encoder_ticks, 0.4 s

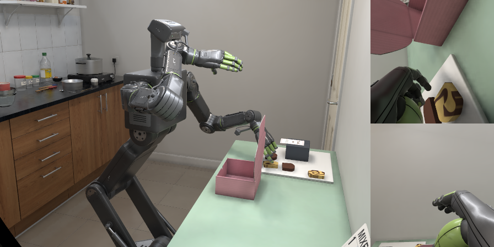R joints 96 40 -41 142 63 -90 113, 351 -33 492, 34 75 -57, 92 -14 37, 96, tips 15 -12 123, 21 106 124, 4 106 125, -13 107 122, -28 104 102. L joints 11 37 -9 111 55 -64 -64, 494 244 49, 53 15 -84, -29 96 -2, 44, tips 15 -7 119, 15 -87 120, 6 -44 74, -10 -40 66, -22 -39 59. Torso joints 416. Base. Camera 825 -1377 662, -42 87 -27, 90 44 2
3142,2507,1579,3663,2766,1028,3338,96,15,-12,123,21,106,124,4,106,125,-13,107,122,-28,104,102,2169,2466,1942,3311,2669,1317,1324,44,15,-7,119,15,-87,120,6,-44,74,-10,-40,66,-22,-39,59,416,0,0,2048

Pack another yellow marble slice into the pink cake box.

3142,2507,1579,3663,2766,1028,3338,96,15,-12,123,21,106,124,4,106,125,-13,107,122,-28,104,102,2148,2454,1929,3280,2660,1360,1295,44,15,-7,119,15,-87,120,6,-44,74,-10,-40,66,-21,-39,60,416,0,0,2048
